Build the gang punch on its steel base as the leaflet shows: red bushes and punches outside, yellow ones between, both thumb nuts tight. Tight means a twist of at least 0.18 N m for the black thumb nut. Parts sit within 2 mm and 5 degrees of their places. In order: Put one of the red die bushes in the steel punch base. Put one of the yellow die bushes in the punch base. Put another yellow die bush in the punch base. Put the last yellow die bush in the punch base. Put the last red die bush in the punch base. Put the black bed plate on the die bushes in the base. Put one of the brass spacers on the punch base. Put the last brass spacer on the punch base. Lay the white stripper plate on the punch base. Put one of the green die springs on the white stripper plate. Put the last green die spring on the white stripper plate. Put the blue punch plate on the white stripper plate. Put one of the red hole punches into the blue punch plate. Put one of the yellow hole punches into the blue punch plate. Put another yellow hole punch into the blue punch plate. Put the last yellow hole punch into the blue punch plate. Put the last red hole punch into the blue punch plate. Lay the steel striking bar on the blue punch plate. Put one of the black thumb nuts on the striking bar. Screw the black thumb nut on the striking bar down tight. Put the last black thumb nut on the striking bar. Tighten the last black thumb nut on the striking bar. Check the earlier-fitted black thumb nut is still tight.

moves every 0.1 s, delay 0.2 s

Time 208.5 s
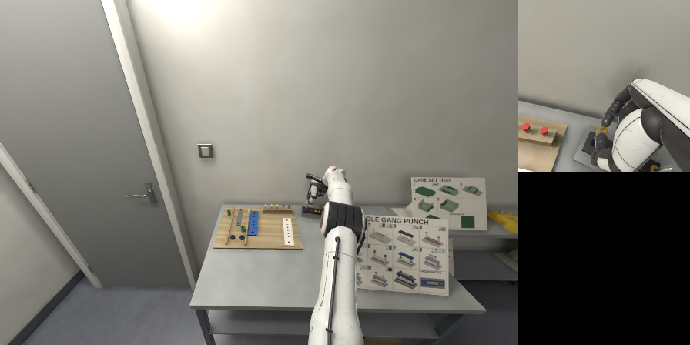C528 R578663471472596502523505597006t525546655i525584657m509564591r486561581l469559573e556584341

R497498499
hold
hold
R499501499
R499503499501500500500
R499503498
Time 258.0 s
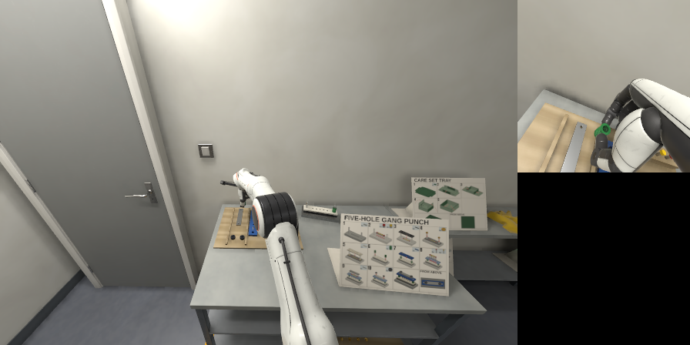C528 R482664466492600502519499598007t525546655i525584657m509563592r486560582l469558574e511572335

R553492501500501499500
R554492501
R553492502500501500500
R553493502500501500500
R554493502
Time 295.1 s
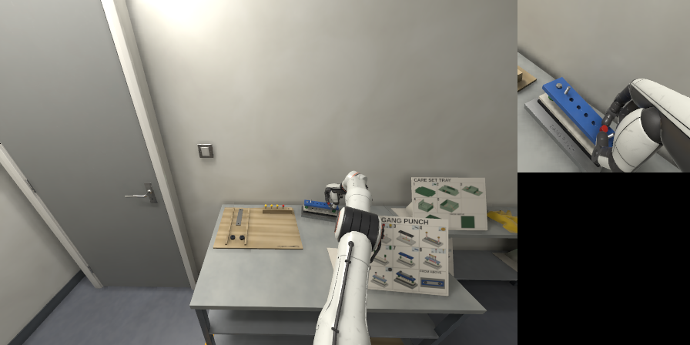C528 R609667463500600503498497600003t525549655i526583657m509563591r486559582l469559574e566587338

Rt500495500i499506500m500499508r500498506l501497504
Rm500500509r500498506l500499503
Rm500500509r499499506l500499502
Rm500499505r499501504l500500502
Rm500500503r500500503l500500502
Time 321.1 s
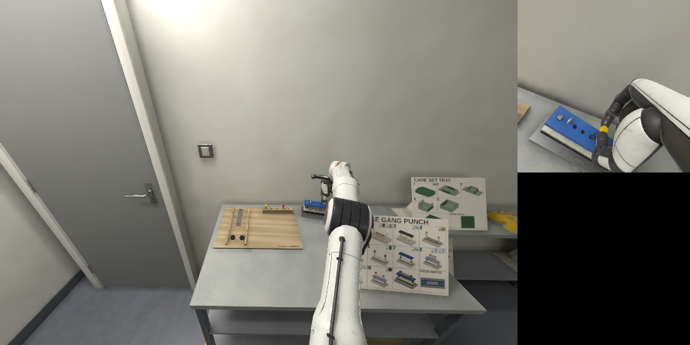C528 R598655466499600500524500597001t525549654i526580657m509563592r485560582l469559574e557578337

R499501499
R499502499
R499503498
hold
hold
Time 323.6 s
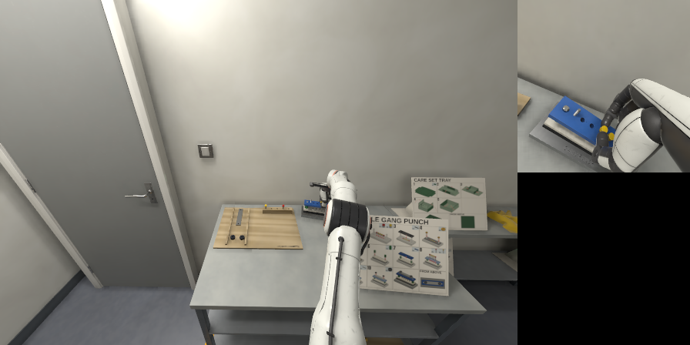C528 R598667466500600501524499597001t525549654i526580657m509563592r485560582l469559574e557580338

Ri500501500
Rt500499500i500502500
R499499499t500498500i500503500
R499499499t500497500i499504501
Rt500493500i498510501m500499505r500498503l501498503
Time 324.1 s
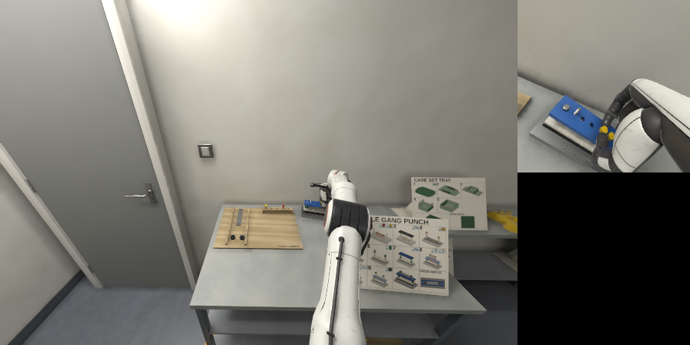C528 R598667466500600501523499597003t524547654i526581656m509563592r485560582l469559574e557580338

Rt500495500i498511501m500499508r500498506l501497504
Rt500499500i499510500m499500509l501497505
Rm499500507l501498504
Ri499503501m500500505r500500503l500500502
Rt500501500i499503501m500500503r500500506l500501505
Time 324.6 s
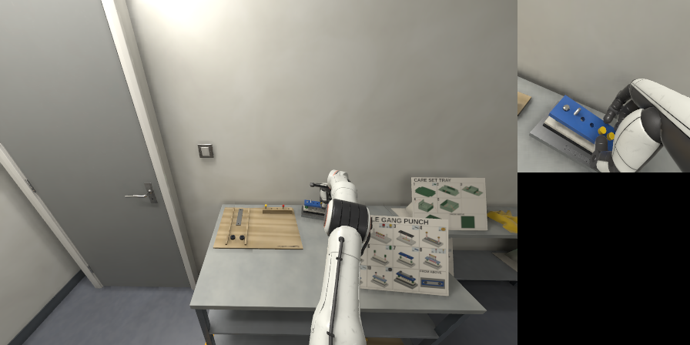C528 R598667466500600501523499597014t524542654i524593656m509562601r486557587l470555579e557580338

Rt500503499i500498500m501500500r500500504l500501503
Rt500504499i500496499m500500495r500501497l501501498
Rr500500496
Rm500500495r500500496l501501496
R499496499m500500496r500501496l501501497
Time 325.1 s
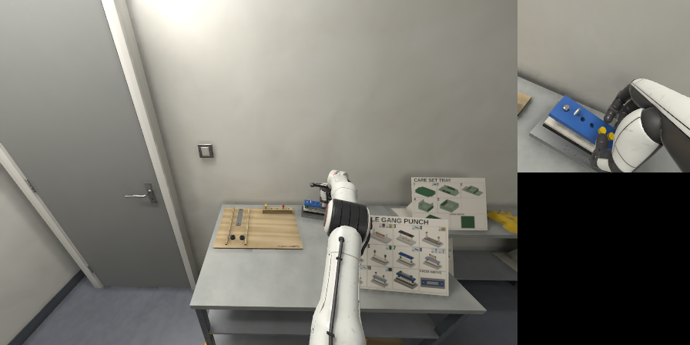C528 R598667466500600501523499597010t524546654i525592655m509562601r486558589l470556581e557580338

R499491499m500500496r500501496l501501497
R493484499m500500496r500501496l500501497
R482479500500499500500t500496501i500500501m500500509r500499508l500498507
R469481501500498500500m500500509
R457487501500497500500m500500508
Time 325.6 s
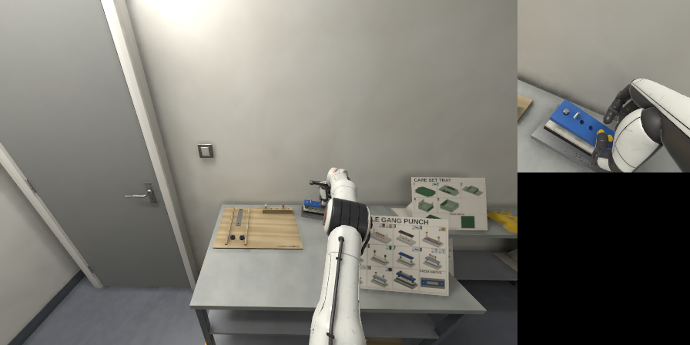C528 R596663466500600501523499597008t524547653i525591655m509562595r486558584l470558576e556579337

R449493501499496499500r500500502
R447495502499496499500
R447497502500496500500
R448498502500496501500
R447498502500495501500
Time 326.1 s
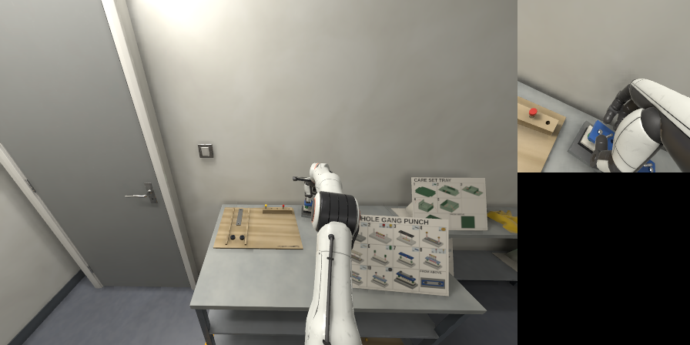C528 R571658468501600501517499599012t524543654i525591656m509561605r486557593l470555584e547572335

R447499502499496500500
R448500502499496500500
R448500502500496501500
R448501502500496501500
R448502502500496500500
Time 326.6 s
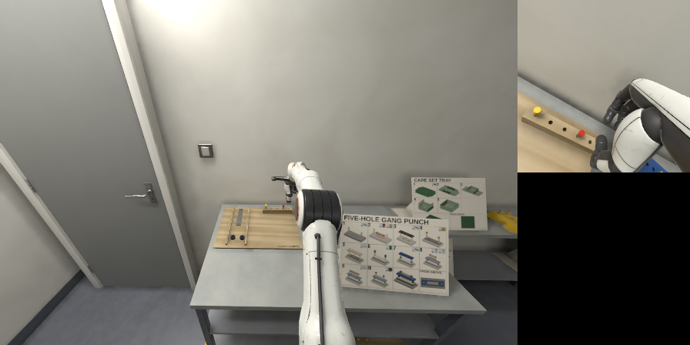C528 R543658469501600500509500600012t524543654i525591656m509561605r486557593l470555584e536569335

R449506502500496500500
R452512501500496500500
R465517501500497501500
R483521500
R497518499
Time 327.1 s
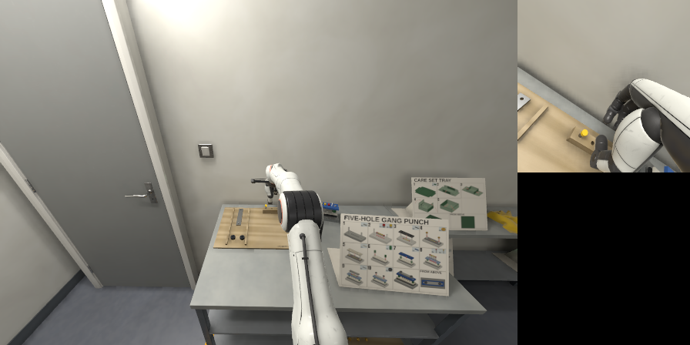C528 R515662471501600499502501600012t524543654i525591656m509561605r486557593l470555584e526571337

R501508499
hold
hold
hold
hold
hold
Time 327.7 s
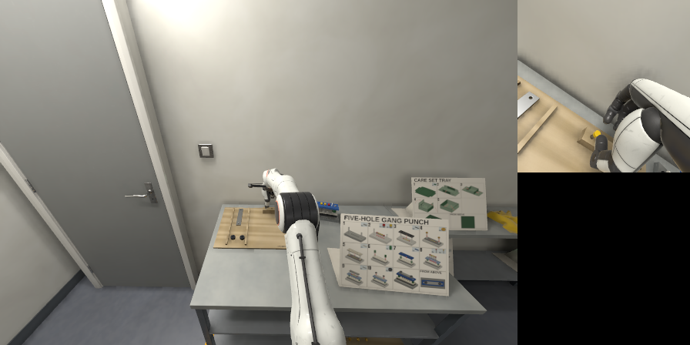C528 R513668471500600500501500600012t524543654i525591656m509561605r486557593l470555584e524574339

R501499499
hold
R501499500
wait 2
R500504498
R500509498
R500511499
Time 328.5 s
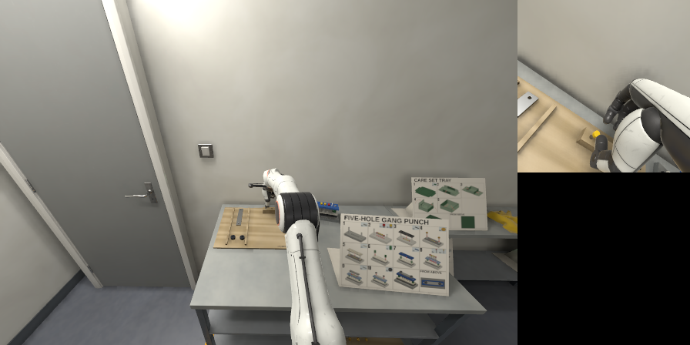C528 R513669471500600500501500600012t524543654i525591656m509561605r486557593l470555584e524574339

R500509500
R500507499
R501506499
R501504499
R500503499
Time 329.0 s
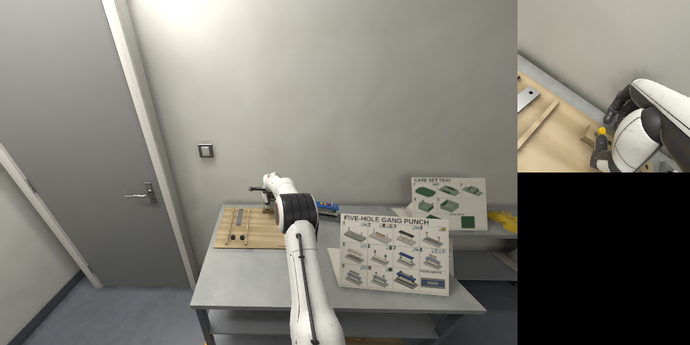C528 R513674471500600500501500600012t524543654i525591656m509561605r486557593l470555584e524575340

hold
R500500499
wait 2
Rt500505500i500496500
hold
Ri500495500
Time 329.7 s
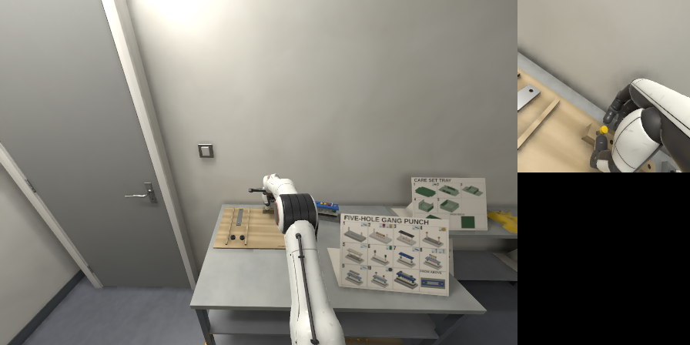C528 R513676471500600500501500600012t524543654i525591656m509561605r486557593l470555584e524576340

Rt500502500i501495500
Ri501495500
Rt500502500i501495500
Rt500503500i500495500
Rt500499500i499500500
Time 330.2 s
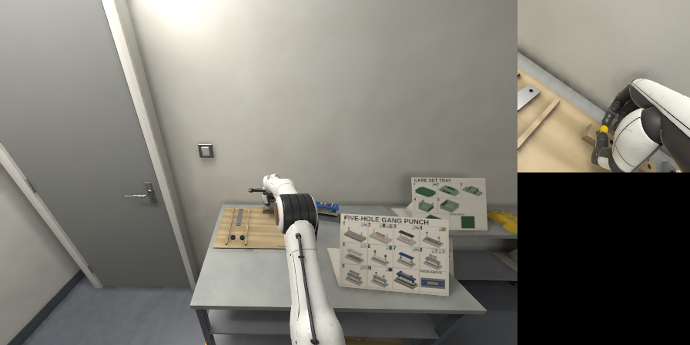C528 R513676471500600500501500600003t524549654i526584656m509561605r486557593l470555584e524576340

Rt500501499i500499499m500501499r500500499l500500499
R500499499500500499500t501503498i501497498m500500496r500500496l501500496
Rm500500495r500500496
Rt500504499i500496499m500500495r500500496l501501496
Rm500500495r500500496l501501496
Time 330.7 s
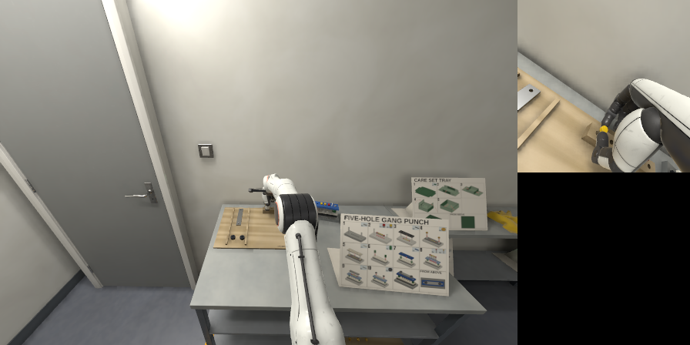C528 R513676471501600500501500600001t524549654i526582656m509562603r486557592l470555583e524576340

Rm500500496r500500496
Rm500500496r500501496l500501497
R500498499m500500496r499501497
R500496499
R500492499m500501498r499502498l500501498
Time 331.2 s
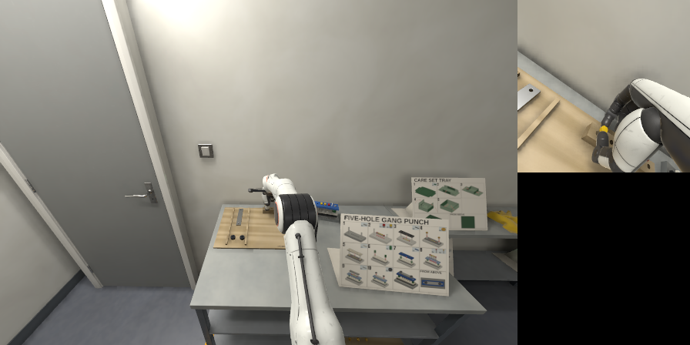C528 R513676471501600500501500600000t524550654i526581657m509562595r486557585l470557577e524576340

R501488499
R501485499
R500482499
R500481499
R500482499
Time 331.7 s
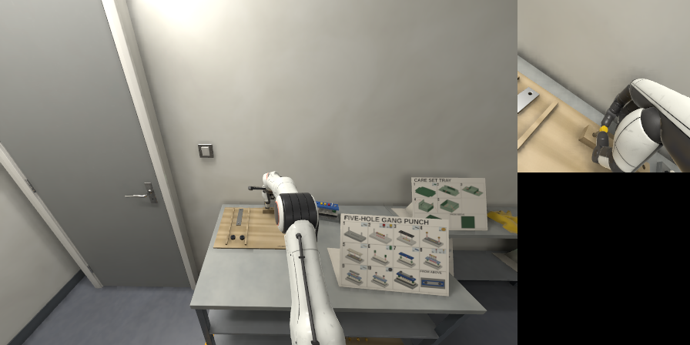C528 R513671471501600500501500600001t524550654i526581657m509563592r486559582l469558574e524575339

R500487499
R500493499
hold
hold
R500489499
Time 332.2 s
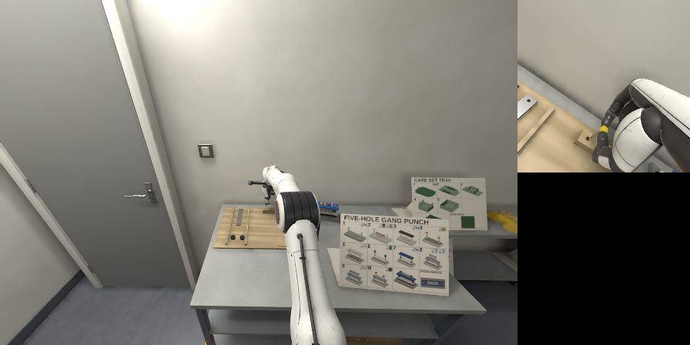C528 R513664471501600500501500600001t524550654i526581657m509563592r486559582l469558574e524573338

R502478499
R510468498
R520466498500501500500
R534472498501503501500
R544484496500504501500
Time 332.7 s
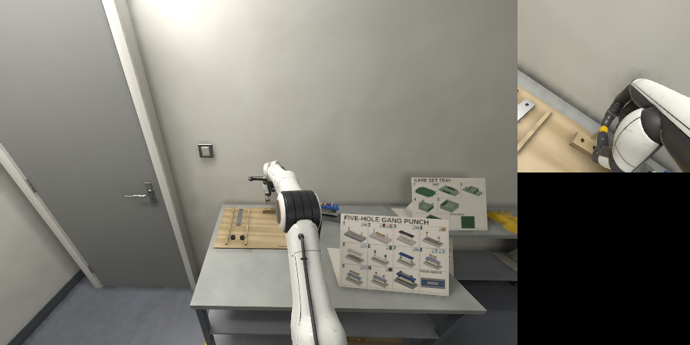C528 R515656471501600500501500600001t524550654i526581657m509563592r486559582l469558574e525570336

R551492496500504500500
R551494497501504500500
R551496496501504500500
R550496496501504500500
R550497496501504500500
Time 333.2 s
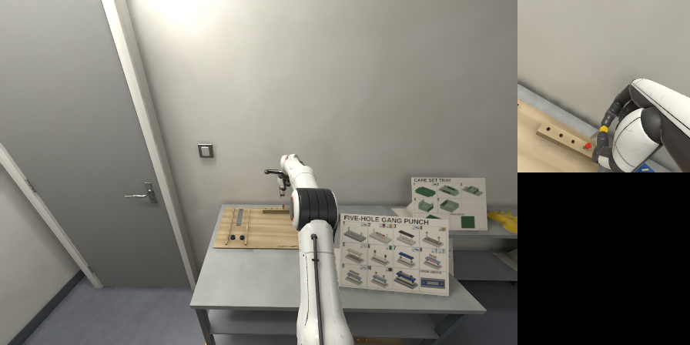C528 R538648470501600501508499600001t524550654i526581657m509563592r486559582l469558574e533567333

R550497497500505500500
R550498497500505500500
R549499496501504500500
R550501496501504499500
R549501496501504499500
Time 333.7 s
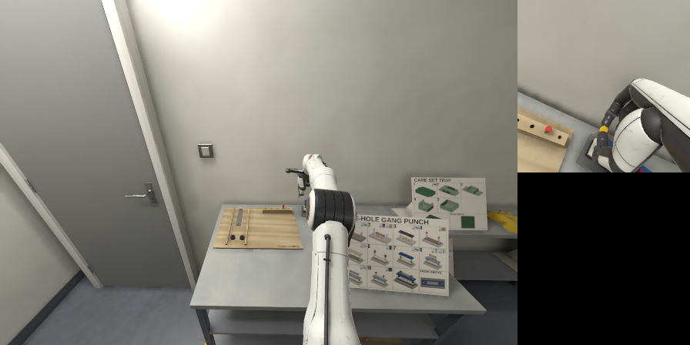C528 R566646469500600502516498599001t524550654i526581657m509563592r486559582l469558574e543568333

R544506497501504500500
R536511497501503500500
R522514498501502499500
R508514499
R499508499
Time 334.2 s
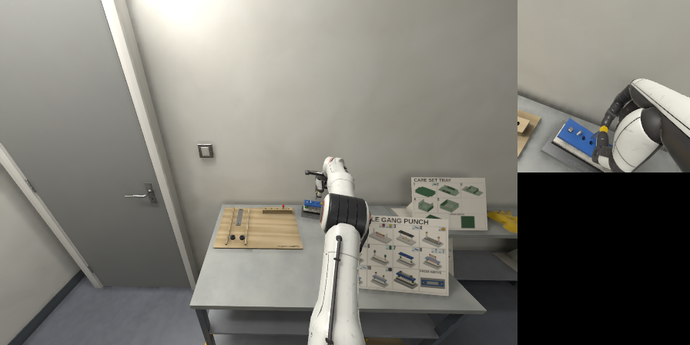C528 R591650467499600503523497597001t524550654i526581657m509563592r486559582l469558574e553574335

hold
hold
hold
hold
hold
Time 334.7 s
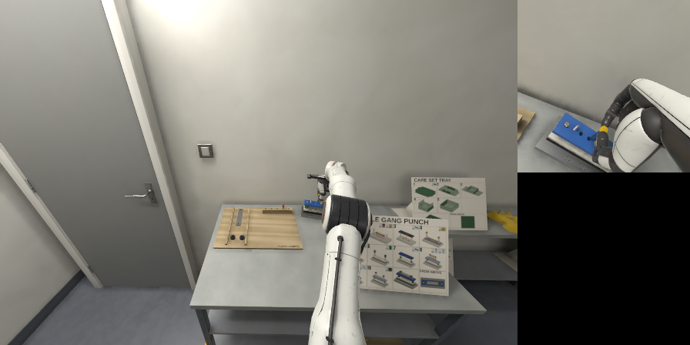C528 R593654467500600504524496597001t524550654i526581657m509563592r486559582l469558574e554575335

hold
R498498498
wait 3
R500500500
R500502500501500501500
R499502499
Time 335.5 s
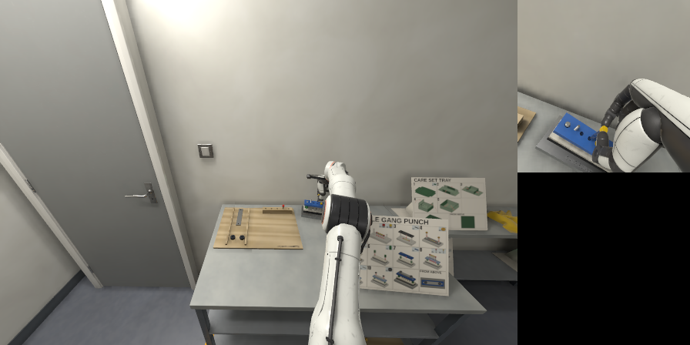C528 R593654467500600504524496597001t524550654i526581657m509563592r486559582l469558574e554574335

R499502498
hold
R499501499
R500502499
R499502499
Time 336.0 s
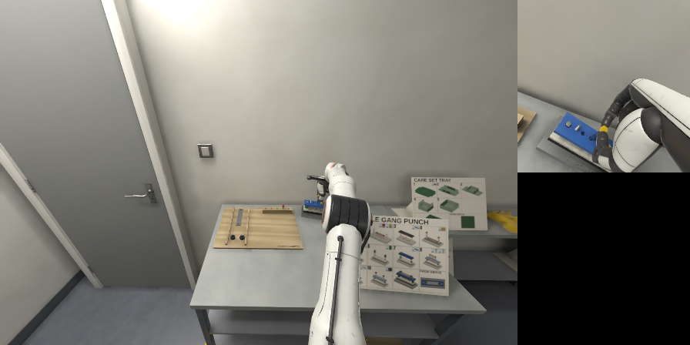C528 R592655467500600505524496597001t524550654i526581657m509563592r486559582l469558574e554574335

R499502498
R499502498
Rt501503499i501496497r500501499
hold
hold
